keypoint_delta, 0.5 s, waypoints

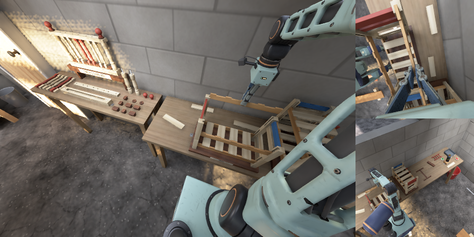R 321 401 412, 0 100 -1, 33 0 94, 7. Base. Camera 714, 0 80 61, 100 0 0

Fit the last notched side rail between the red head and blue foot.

R500543500503501506498501493 B500500500
